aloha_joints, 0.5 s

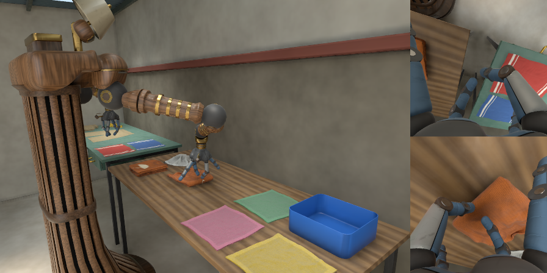R joints 50 79 -114 110 74 -66 -22, 591 -178 58, 1 13 -99, 7 99 13, 26, tips 0 -25 176, 140 0 163, 0 21 174, -142 0 161. L joints 105 108 -111 120 97 -63 -23, 382 639 239, 0 0 -100, -83 56 0, 16, tips 0 18 179, 146 0 157, 0 -18 179, -146 0 158. Torso joints 381. Base. Camera -379 -1419 649, 62 75 -22, 77 -64 -4
[1.827, 1.891, -1.941, 2.098, 1.684, -1.093, -0.406, 0.08, 0.000, 0.018, 0.179, 0.146, 0.000, 0.157, 0.000, -0.018, 0.179, -0.146, 0.000, 0.158, 0.876, 1.376, -1.981, 1.918, 1.284, -1.144, -0.388, 0.13, 0.000, -0.025, 0.176, 0.140, 0.000, 0.163, 0.000, 0.021, 0.174, -0.142, 0.000, 0.161, 0.381, 0.000, 0.000, 0.000]

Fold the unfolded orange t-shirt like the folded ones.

[1.827, 1.891, -1.941, 2.098, 1.684, -1.093, -0.406, 0.08, 0.000, 0.018, 0.179, 0.146, 0.000, 0.157, 0.000, -0.018, 0.179, -0.146, 0.000, 0.157, 0.879, 1.371, -1.985, 1.914, 1.279, -1.141, -0.391, 0.21, 0.000, -0.031, 0.179, 0.144, 0.000, 0.159, 0.000, 0.031, 0.179, -0.146, 0.000, 0.157, 0.381, 0.000, 0.000, 0.000]
